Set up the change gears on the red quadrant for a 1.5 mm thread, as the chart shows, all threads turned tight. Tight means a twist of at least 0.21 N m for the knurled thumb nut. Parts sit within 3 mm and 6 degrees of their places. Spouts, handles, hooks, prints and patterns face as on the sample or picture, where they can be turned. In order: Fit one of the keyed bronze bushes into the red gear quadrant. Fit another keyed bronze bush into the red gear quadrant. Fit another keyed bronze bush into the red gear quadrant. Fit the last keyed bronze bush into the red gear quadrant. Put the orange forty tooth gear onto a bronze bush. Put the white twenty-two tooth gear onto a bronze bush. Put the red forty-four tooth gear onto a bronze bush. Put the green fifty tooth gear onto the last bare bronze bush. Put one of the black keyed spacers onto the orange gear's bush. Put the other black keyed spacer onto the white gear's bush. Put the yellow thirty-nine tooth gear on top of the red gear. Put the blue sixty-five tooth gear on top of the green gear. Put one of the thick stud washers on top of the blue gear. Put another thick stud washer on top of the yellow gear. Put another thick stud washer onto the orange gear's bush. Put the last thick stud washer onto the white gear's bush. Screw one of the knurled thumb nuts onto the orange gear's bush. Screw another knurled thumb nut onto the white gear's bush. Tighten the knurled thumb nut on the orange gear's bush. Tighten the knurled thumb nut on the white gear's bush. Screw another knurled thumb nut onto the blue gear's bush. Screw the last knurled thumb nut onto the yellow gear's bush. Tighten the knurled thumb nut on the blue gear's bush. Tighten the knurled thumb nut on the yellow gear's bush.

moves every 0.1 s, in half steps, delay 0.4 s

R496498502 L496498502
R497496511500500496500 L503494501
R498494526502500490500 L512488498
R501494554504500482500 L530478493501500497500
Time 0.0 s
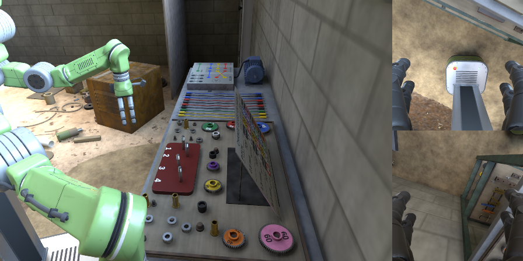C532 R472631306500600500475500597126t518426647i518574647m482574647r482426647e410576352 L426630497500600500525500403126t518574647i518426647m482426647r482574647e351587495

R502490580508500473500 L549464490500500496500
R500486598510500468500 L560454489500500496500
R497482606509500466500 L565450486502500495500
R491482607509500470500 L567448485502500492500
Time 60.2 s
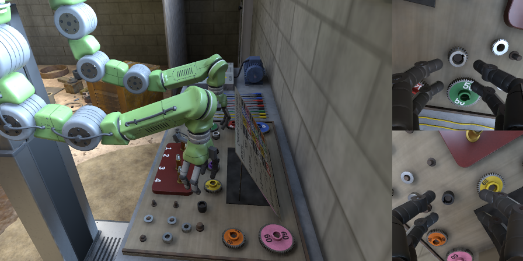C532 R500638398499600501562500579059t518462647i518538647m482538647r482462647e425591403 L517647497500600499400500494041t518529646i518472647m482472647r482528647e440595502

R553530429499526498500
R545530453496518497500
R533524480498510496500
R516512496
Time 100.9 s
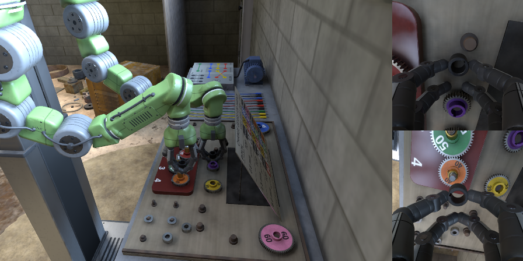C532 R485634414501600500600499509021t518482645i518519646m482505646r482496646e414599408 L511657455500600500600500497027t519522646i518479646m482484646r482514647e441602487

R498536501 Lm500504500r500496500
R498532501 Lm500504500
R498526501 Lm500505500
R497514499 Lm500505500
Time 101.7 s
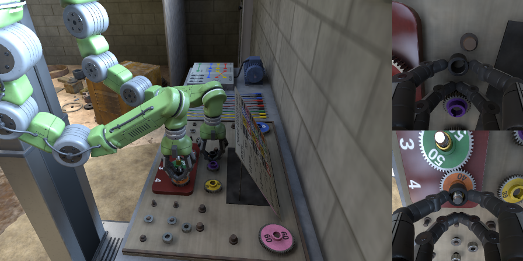C532 R482645417499600500600501493021t518482645i518519646m482505646r482496646e410608408 L511657455500600500600500497028t519522646i518478646m482492647r482505647e441602487

Re486460499 L498466501t500480491i500528487m500530482r500470481
Re486460499 L497478499t500472485i500538477m500539471r500461470
Re486460499 Lt500473486i500537478
Re486460499 Lt500473487i500538478m500539472r500461471
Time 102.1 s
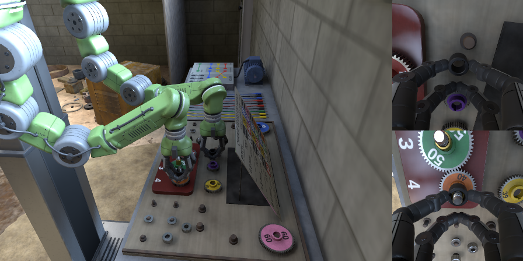C532 R482645417500600500600500493021t518482645i518519646m482505646r482496646e410608408 L511653455500600500600500497024t519521647i518480646m482493647r482505647e441601487

Re486460499
hold
hold
R498504501 L496484502502484499500
R498508501t500520491i500470486m500470481r500531481 L493470504502464499500
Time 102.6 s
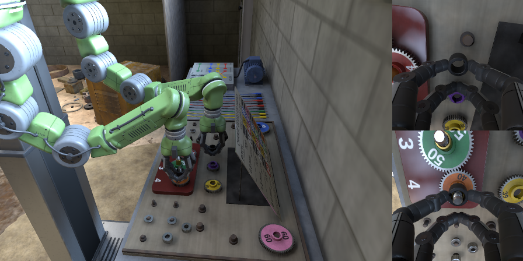C532 R482645417500600500600500493021t518482645i518519646m482505646r482496646e410608408 L511650455500600500600500497021t519519645i518482646m482494646r482504646e441599487

R497508499t500507498i500489497m500489495r500511495 L482464509500436500500
R497504499t500499500i500501500m500501500r500499500e499498498 L473464517500416500500
Rt500499500i500501500m500501500e499496498 L468468521500406500500
Rt500499500i500502500m500501500r500499500 L467476522500404500500
R498500501t500498499m500501499r500499499e502504499 L468482521500402500500e477504512
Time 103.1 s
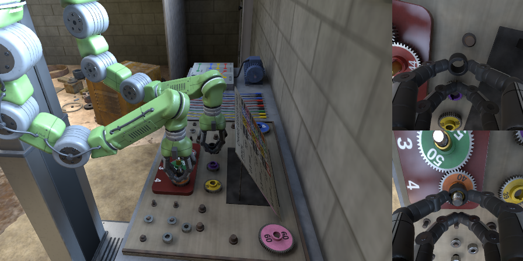C532 R482646417500600500600500493021t518482645i518519646m482505646r482496646e410609408 L511647456500600500600500509021t519519645i518482646m482494646r482504646e441598487

R498496501t500494500i500505500m500506500r500494500 L470482520500402500500
R500482500t500490501i500510500m500516500r500485500 L468484521499402503500
R498466501t500497501i500503500m500512500r500487500 L467486522499402503500
R498454501499498498500t500495500i500506500m500514500r500485500 L467486522501402502500
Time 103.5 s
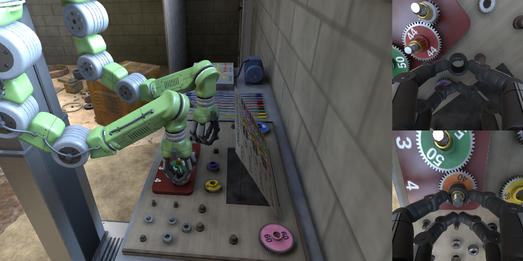C532 R482647417500600500600500493026t518480646i518522646m482507647r482493647e409609408 L505640460501600500573499569021t519519645i518482646m482494646r482504646e436600489

R499452498500494500500t500491500i500509500m500514500r500485500 L466486521500404500500
R508470485500482500500t500486500i500513500m500516500r500484500 L462484522500404500500
R519492472500468500500t500491500i500509500m500512500r500488500 L459486526501406502500
R535514477500448500500t500497500i500504500 L461492525501416502500
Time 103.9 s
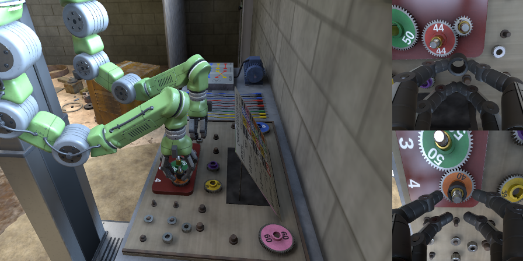C532 R482644417500600500600500493040t518472647i518529646m482518646r482482647e410607408 L498637464500600500508500600021t519519645i518482646m482494646r482504646e431601492

R550524487500432500500t500502500i500499500 L465502523500430500500
R560526498499420498500i500498500 L479516516500458500500
R566524508499412498500 L492530506501484502500
R569524515499412498500 L498536501
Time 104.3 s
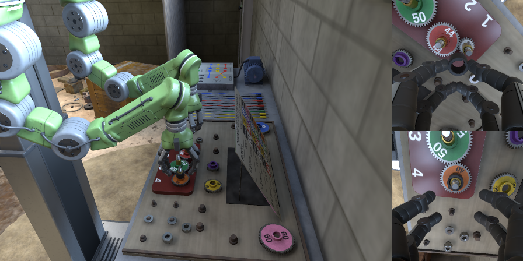C532 R484637414500600500600500506062t518461646i518539647m482534646r482466647e412602408 L491634469500600500441500581021t519519645i518482646m482494646r482504646e424600496

R567524516501420497500i500499500 L497538499
R553518515501442497500 L497534499
R535510511501464497500 L497528499
R515504508 L496516500
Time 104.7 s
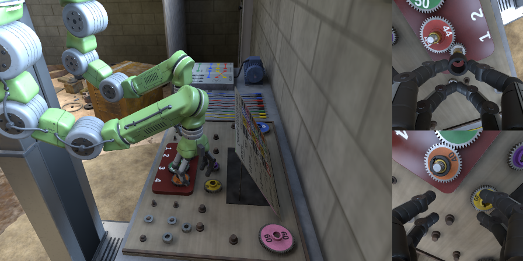C532 R496643413499600500581501559059t518463646i518538647m482537646r482463647e423601408 L486637472500600500417500556021t519519645i518482646m482494646r482504646e419602498

R502500504
R498498501499500498500 L498498501
hold
hold
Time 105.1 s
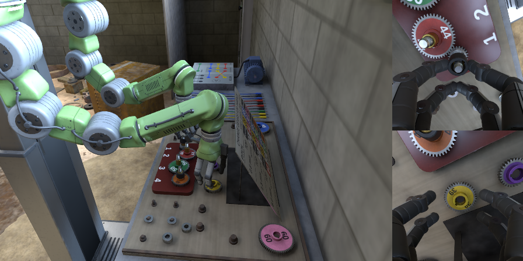C532 R509647416500600500547500588059t518463646i518538647m482537646r482463647e433599409 L486645472500600501417499556021t519519645i518482646m482494646r482504646e418608498

hold
R498508501e504514498 L498502501
R498518501 L498508501t500480491i500530485m500531481r500469480
R497530499 L498508501t500493498i500511497m500512495r500488495
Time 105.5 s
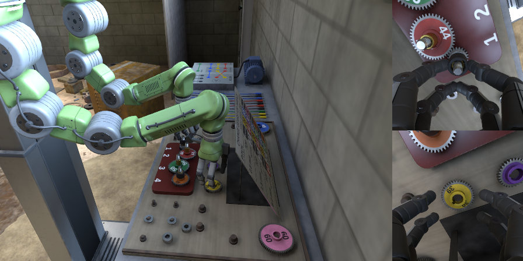C532 R509647416500600500546500589059t518463646i518538647m482537646r482463647e433599410 L486645472500600500417500556021t519519645i518482646m482494646r482504646e418608498

R498536501 Lt500501500i500500501m500499500r500501500
R497534499 Lt500501500i500499500
R498524501 L498500501t500501499i500499499m500499499r500501499
R498512501 Lt500502499i500498499m500499499r500501499
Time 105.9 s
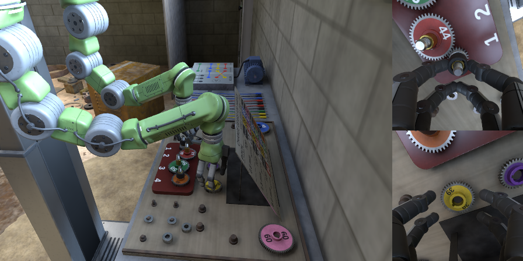C532 R509650416500600500546500589059t518463646i518538647m482537646r482463647e433601410 L486646472500600500417500556021t519519645i518482646m482494646r482504646e418610498

Lt500505500i500495500m500494500r500506500
Lt500510501i500490500m500485500r500515500
Rt500503500i500497500m500497500r500503500 Lt500507501i500493500m500484500r500519500
Rt500505500i500495500m500495500r500505500 Lt500503501i500497500
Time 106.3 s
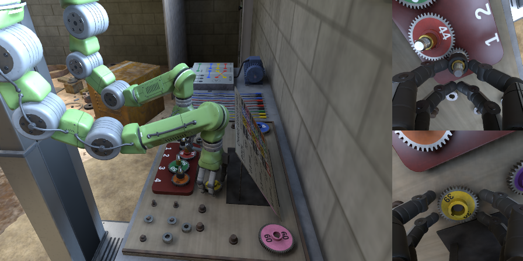C532 R509657416500600500546500589059t518463646i518538647m482537646r482463647e433604410 L486647472500600500417500556026t519521646i518479646m482492647r482506647e418610498

Rt500505500i500495500r500505500 Lt500498500i500502500m500493500r500508500
Rt500505500i500495500m500495500r500505500 Lt500497500
Rt500505500i500495500m500495500r500505500 Lt500497500
Rt500505500i500495500m500495500r500505500
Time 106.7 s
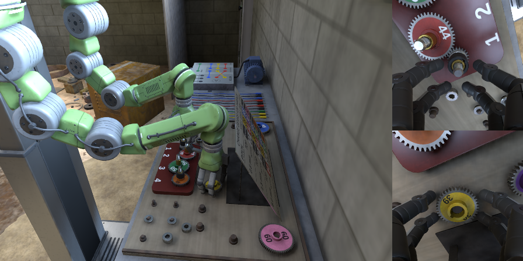C532 R509657416500600500546500589058t518463647i518537647m482537646r482463647e432604410 L486647472500600500417500556042t519530646i518472646m482481646r482518647e418610498

Rt500499500i500495500m500501500r500505500
Rt500506498i500491498m500492498r500509498
Rt500518495i500475492m500475492r500524492
Rt500528489i500462483m500461483r500538483
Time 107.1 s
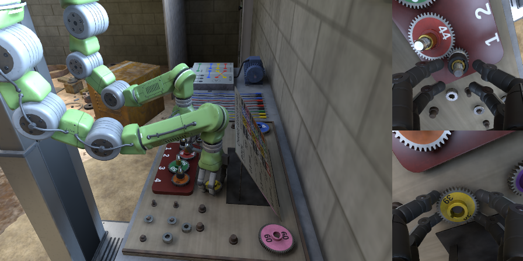C532 R509657416500600500546500589046t518469647i518531647m482531646r482469647e432604410 L486647472500600500417500556038t519527646i518473646m482474646r482525647e418610498

Rt500530488i500459481m500459481r500541480e503502501 L497496499e498492501
Rr500540481 L497484499
Rt499528489 L498468501t500503500i500497500m500497500r500504500
L498454501t500509500i500491500m500491500r500510500
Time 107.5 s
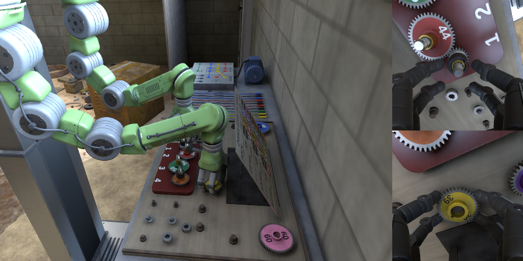C532 R509657416500600500546500589041t518471646i518529646m482529646r482471647e432604410 L486647472500600500417500556037t519526646i518474646m482474646r482525647e418610498

L503450505500502500500t500514500i500486501m500486500r500515500
L523460522500506500500t500517500i500483500m500483500r500517500
L545476542502512499500t500518500i500482500m500481500r500518500
R500488500 L564490557503518496500t500518500i500481500m500481500r500518500
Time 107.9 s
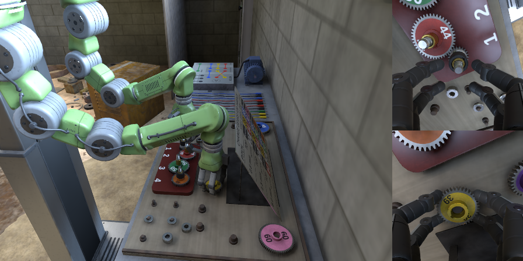C532 R509657416500600500546500589039t519473646i518528646m482528646r482472646e432604410 L486644472500600500417500556037t519527646i518473646m482473646r482526647e418607498

R500478500 L572496564503522496500
R498472501 L576498566503526496500
R496472500 L577500568504530495500
R497480499 L578500565505532493500
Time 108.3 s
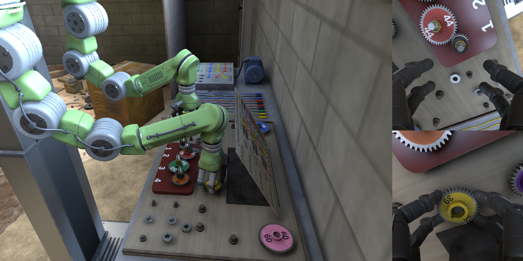C532 R509657416500600500546500589039t519473646i518528646m482528646r482472646e432604410 L491636477500600501420500560074t519546647i518456647m482456647r482544647e422600498

L580500562505534493500r500501500
L584502553503534494500
L590504545503534494500
L594504536502534492500
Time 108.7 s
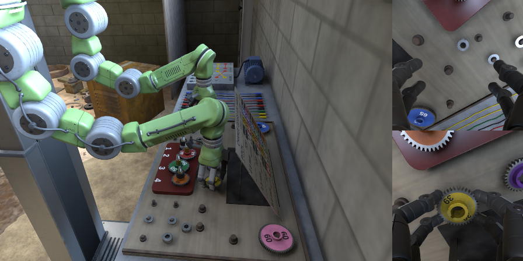C532 R509653416501600500546500589039t519473646i518528646m482528646r482472646e433603410 L506635489502600502431500572098t519557647i518443647m482443647r482556647e434598500

L598504527502532492500
L599506515502530492500
L601506507502528492500
L598508498501526493500
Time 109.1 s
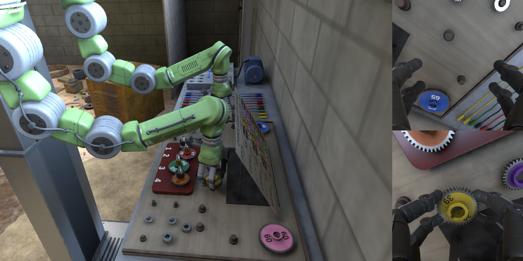C532 R509652416501600500546500589039t519473646i518528646m482528646r482472646e433603410 L526636503506600504453500588099t519558647i518443647m482443647r482557647e448595503

L593508491501522493500
L571506489501514493500
L544500490499508494500
L520498494
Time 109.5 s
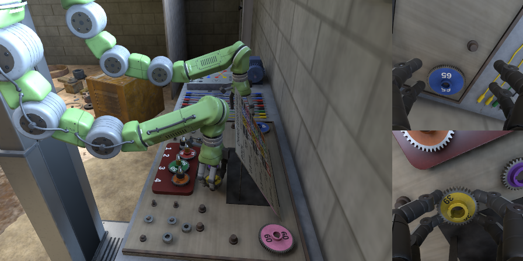C532 R509652416500600500546500589039t519473646i518528646m482528646r482472646e433603410 L548638507510599503474499597099t519558647i518443647m482443647r482557647e465587504

Ri501460482m501460482r501540482
Ri501460482m501460482r501540482
Ri501460482m501460482r501540482
Ri501460482m501460482r501540482
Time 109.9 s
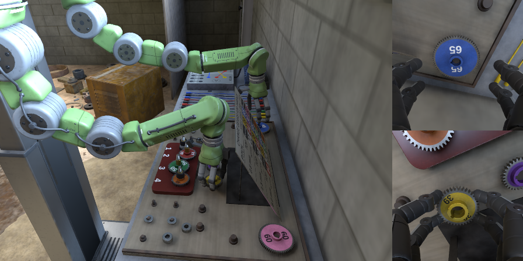C532 R509652416500600500546500589039t519473646i518528646m482528646r482472646e433603410 L564640506513599502486500599099t519558647i518443647m482443647r482557647e478574504

Ri501460482m501460482r501540482
Ri501460482m501460482r501540482 L495498498
R499498498i501460482m501460482r501540482 L494498497
Ri502460482m502460482r502540482
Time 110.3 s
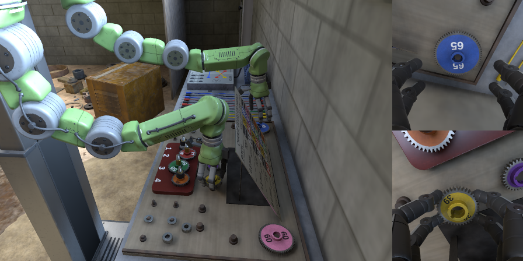C532 R509652416500600500546500589039t519473646i518528646m482528646r482472646e433603410 L565640506514599502486500599099t519558647i518443647m482443647r482557647e479574504

Ri502460482m502460482r502540482
Ri502460482m502460482r502540482
Ri502460482m502460482r502540482
R496490500500492500500i502460481m502460482r502540482
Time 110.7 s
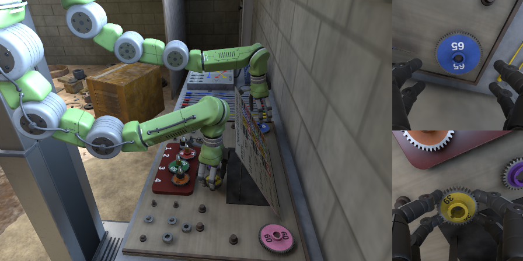C532 R509652416500600500546500589039t519473646i518528646m482528646r482473646e433603410 L565640505514599502486500599099t519558647i518443647m482443647r482557647e478574504

R495476503500480500500i502460481m502460482r502540482
R490466515500458500500i502460482m502460482r502540482
R481460533500432500500i502460482m502460482r502540482
R473462544500416500500i502460481m502460482r502540482
R471470547500410500500i502460481m502460482r502540482
R472480546500406500500i502460481m502460482r502540482
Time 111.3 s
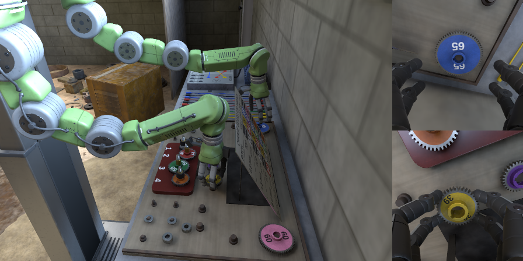C532 R509650416500600500540500592038t519473646i518528646m482528646r482472646e433602410 L565640505514599502486500599099t519558647i518443647m482443647r482557647e478574504

R474484545500406500500i502460482m502460482r502540482
R475486543501406502500i502460481m502460482r502540482
R475486543501406502500i502460481m502460482r502540482
R475484543500406500500i502460481m502460482r502540482
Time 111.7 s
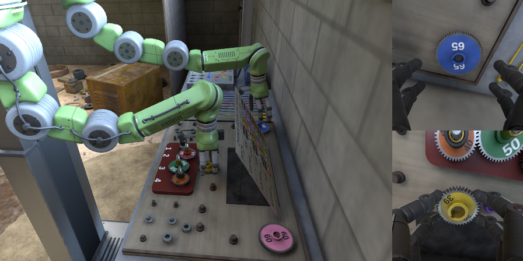C532 R505643425501600500484500599038t519473646i518528646m482528646r482473646e430598412 L565640505514599502486500599099t519558647i518443647m482443647r482557647e478574504

R472484542500406500500i502460481m502460482r502540482
R472486542500406500500t498527489i502460481m502460482r502540482
R473486544500408500500i502460481m502460482r502540482
R472484549500408500500i502460481m502460482r502540482
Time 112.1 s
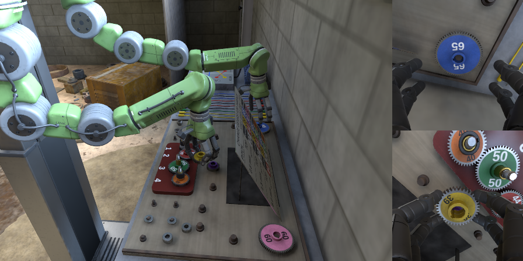C532 R500640434500600500424500565038t519473646i518528646m482528646r482473646e426595415 L565640505514599502486500599099t519558647i518443647m482443647r482557647e478574504

R469486553500408500500i502460481m502459482r502540482e488474516 Le504498500
R470492550500416500500i503460481m503459482r503540482
R472500545502434499500i503460481m503459482r503540482
R480510531502458499500i503460481m503459482r503540482
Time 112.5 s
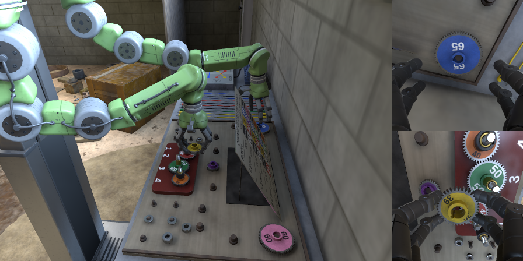C532 R494637444500600500400500500039t519473646i518528646m482529646r482473646e423591418 L565640506514599502486500599099t519558647i518443647m482443647r482557647e478574504

R491524514500482500500i503460481m503459482r503540482
R496532502i503460481m503459482r503540482
R499534498503500501500i503460481m503459482r503540482
R498532496i503460481m503459482r503540482
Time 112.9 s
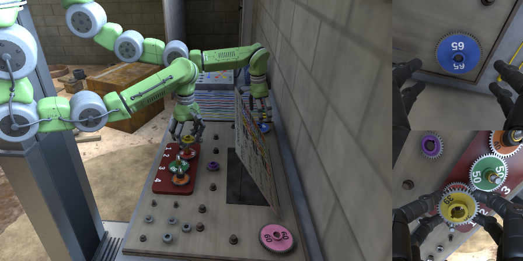C532 R488636455500600500418500443039t519473646i518528646m482529646r482473646e420587420 L565640506514599502486500599099t519558647i518443647m482443647r482557647e478574504

R496530497i503460481m503459482r503540482
R496522497i503460481m503460482r503539482
R497508499499500498500i503460481m503459482r503540482
Ri503460481m503459482r503539482
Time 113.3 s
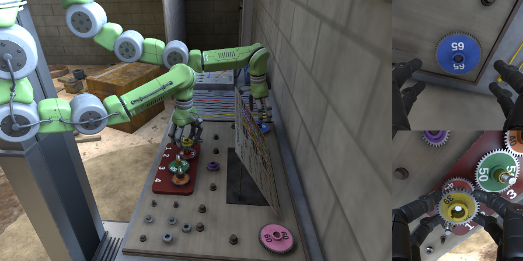C532 R487643457500600500423500437039t519473646i518528646m482529646r482473646e419590421 L565640506514599502486500599099t519558647i518443647m482443647r482557647e478574504

Ri503460481m503459482r503539482
Ri503460481m503459482r503539482
R499500498i503460481m503459482r503540482
R499504498i503460481m503459482r503540482
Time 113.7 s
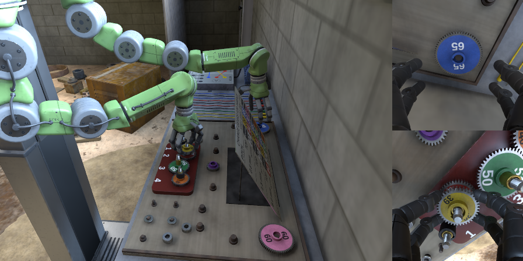C532 R487648457500600500423500437039t519473646i518528646m482529646r482473646e419593421 L565640506514599502486500599099t519558647i518443647m482443647r482557647e478574504

R497506499t499514495i502478493m502478493r502522493
R497504499t500499500i500499500m500499500r500501500
Ri500501500m500501500r500499500
Rt500499500i500501500m500501500r500499500
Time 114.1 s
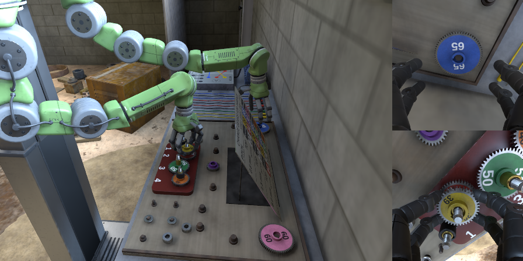C532 R487648457500600500423500437039t519473646i518528646m482529646r482473646e419593421 L565640506514599502486500599099t519558647i518443647m482443647r482557647e478574504

Rt500499500i500501500m500501500r500499500
Rt500498500i500502500m500502500r500498500
R496490497t500494500i500505500m500506500r500494500
R496472497i500506500m500506500r500493500
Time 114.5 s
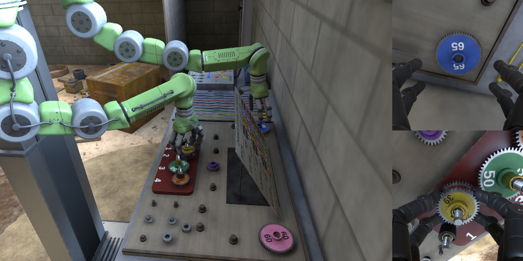C532 R487649457500600500423500437044t519471646i518530646m482531646r482470646e419593421 L565640506514599502486500599099t519558647i518443647m482443647r482557647e478574504

R499452498t500504500i500496500m500497500r500504500
R499440498t500504500i500495500m500496500r500505500
R496446480500510500500i500495500r500505500
R494462451500524500500t500504500i500495500m500496500r500505500
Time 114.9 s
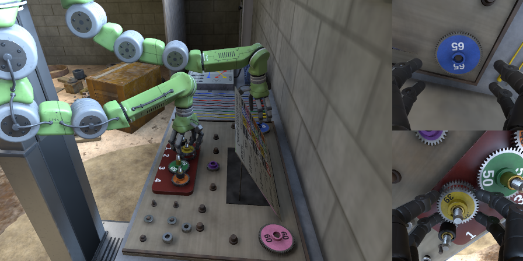C532 R487648457500600500423500437051t519467646i518533646m482534646r482467646e419593421 L565640506514599502486500599099t519558647i518443647m482443647r482557647e478574504

R493480422500540500500m500496500
R492490400501558502500m500496500
R493496388499574503500t499500500m500499500
R493498384498582501500t500510498i500484496m500485497r500516496
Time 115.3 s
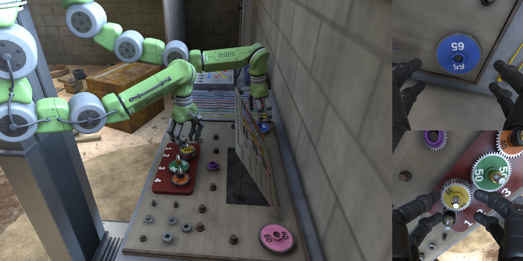C532 R487637454501600500419501441044t519470646i518530646m482532646r482470646e419588420 L565640506514599502486500599099t519558647i518443647m482443647r482557647e478574504

R492498387498588501500t500501500i500499500m500499500r500501500
R492498387498590501500t500505500i500493499m500493499r500507499
R493498388498590501500t500495502i500507502m500505502r500492502
R493500388498588501500t500497501
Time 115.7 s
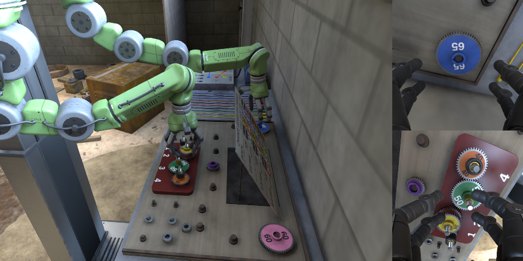C532 R486634433500600501402500483037t518473646i518527646m482528646r482474646e414589413 L565640505514599502486500599099t519558647i518443647m482443647r482557647e478574504

R492498387498580501500i500506501r500494501
R493498388498568501500
R492498404500554500500
R496498432500534500500
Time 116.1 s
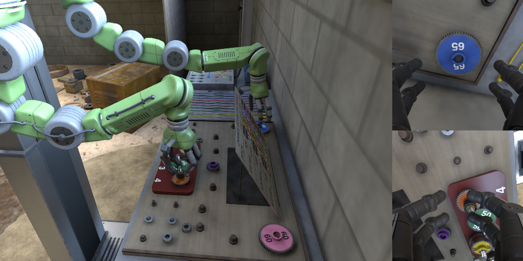C532 R485634409500600501412500547030t519476646i518522646m482523646r482478646e410592407 L565640505514599502486500599099t519558647i518443647m482443647r482557647e478574504

R495498462498516501500
R497500486
hold
R498498501
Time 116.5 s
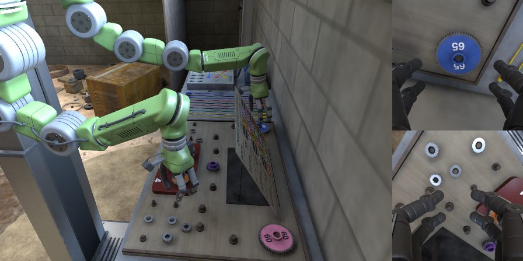C532 R484634387501600501442499581036t519474647i518526647m482526647r482474647e411594402 L565640505514599502486500599099t519558647i518443647m482443647r482557647e478574504

hold
R497504499e502504499 L496502500e504498500
R497516499e502516499 L496514500e504510500
R498528501e502530499 L497528499e504520500
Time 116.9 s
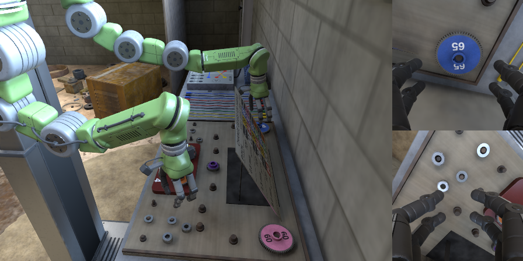C532 R484634384500600501445499584036t519474647i518526647m482526647r482474647e412593401 L565640505514599502486500599099t519558647i518443647m482443647r482557647e478574504

R498532501e503534501 L497532499e504526498
R498524501e503526501 L498522501e502524499
hold
hold
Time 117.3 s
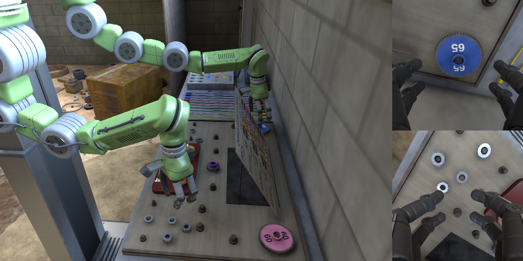C532 R484635384500600500445500584036t519474647i518526647m482526647r482474647e412595401 L565641505514599502486500599099t519558647i518443647m482443647r482557647e478575504

hold
Re504502498 Le504496498
hold
R502502499500498500500 L497498499500496500500
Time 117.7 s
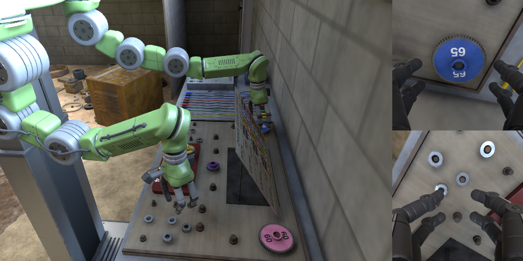C532 R484640384500600500445500584036t519474647i518526647m482526647r482474647e412600401 L565647505514599502486500599099t519558647i518443647m482443647r482557647e478581504

R505506502499486498500 L497500499502486499500
R510510502499468498500 L496500500501474497500
R514514501500444500500 L496500500502456495500
R519518501500428500500 L496500500502448495500
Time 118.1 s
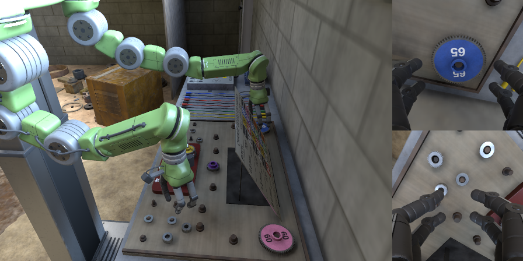C532 R484641384500600500445500583036t519474647i518526647m482526647r482474647e412600401 L565647505514599502486500599099t519558647i518443647m482443647r482557647e478580504

R520518503500422500500 L497500499503456496500
R520518503499420498500 L496500500503472496500
R520516503499420498500 L496500500501486497500
R517516502499426498500 L496500502
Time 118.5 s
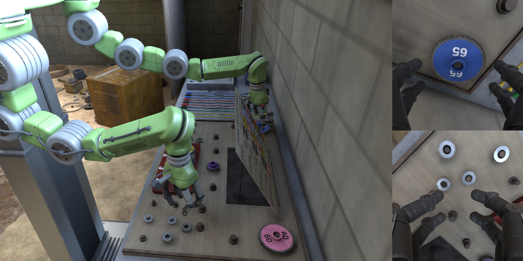C532 R487643384500600500422500563036t519474647i518526647m482526647r482474647e413600401 L565647506515599506462500592099t519558647i518443647m482443647r482557647e478582503

R514512501499444498500
R510512502500464500500
R505506502500484500500
hold
